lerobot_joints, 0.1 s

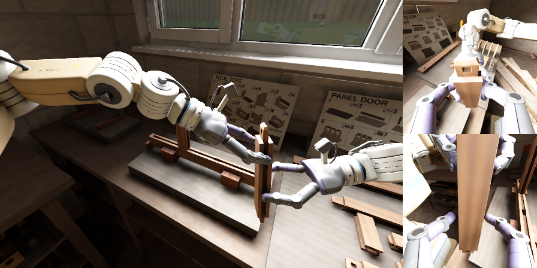R joints 77 29 -65 82 -61 42 145, 394 -18 202, -30 90 -33, 95 26 -15, 53, tips 0 -35 146, 0 35 147. L joints 113 41 -97 116 -25 12 -157, 402 5 286, 17 -87 -47, -95 -27 16, 31, tips 0 22 145, 0 -26 146. Torso joints 449. Base. Head 20 34. Camera 110 30 516, 77 28 -57, 34 -94 0
{"right_j1.pos": 77.2, "right_j2.pos": 29.3, "right_j3.pos": -65.0, "right_j4.pos": 81.8, "right_j5.pos": -60.9, "right_j6.pos": 42.4, "right_j7.pos": 144.7, "right_grip.pos": 42, "right_thumb_x.pos": 0.0, "right_thumb_y.pos": -34.5, "right_thumb_z.pos": 145.6, "right_index_x.pos": 0.0, "right_index_y.pos": 34.9, "right_index_z.pos": 146.5, "left_j1.pos": 112.9, "left_j2.pos": 41.2, "left_j3.pos": -97.4, "left_j4.pos": 116.3, "left_j5.pos": -24.8, "left_j6.pos": 11.9, "left_j7.pos": -157.1, "left_grip.pos": 25, "left_thumb_x.pos": 0.0, "left_thumb_y.pos": 21.9, "left_thumb_z.pos": 144.9, "left_index_x.pos": 0.0, "left_index_y.pos": -25.8, "left_index_z.pos": 146.2, "t1.pos": 449.3, "forward.pos": 0.0, "left.pos": 0.0, "turn_left.pos": 0.0, "pan.pos": 20.0, "tilt.pos": 34.3}

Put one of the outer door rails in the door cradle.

{"right_j1.pos": 77.4, "right_j2.pos": 29.7, "right_j3.pos": -65.1, "right_j4.pos": 81.6, "right_j5.pos": -61.2, "right_j6.pos": 42.9, "right_j7.pos": 144.4, "right_grip.pos": 41, "right_thumb_x.pos": 0.0, "right_thumb_y.pos": -35.1, "right_thumb_z.pos": 145.6, "right_index_x.pos": 0.0, "right_index_y.pos": 34.2, "right_index_z.pos": 146.2, "left_j1.pos": 112.9, "left_j2.pos": 41.2, "left_j3.pos": -97.4, "left_j4.pos": 116.3, "left_j5.pos": -24.8, "left_j6.pos": 12.0, "left_j7.pos": -157.1, "left_grip.pos": 13, "left_thumb_x.pos": 0.0, "left_thumb_y.pos": -9.1, "left_thumb_z.pos": 128.7, "left_index_x.pos": 0.0, "left_index_y.pos": 21.0, "left_index_z.pos": 119.0, "t1.pos": 449.3, "forward.pos": 0.1, "left.pos": 0.0, "turn_left.pos": 0.0, "pan.pos": 20.0, "tilt.pos": 34.3}
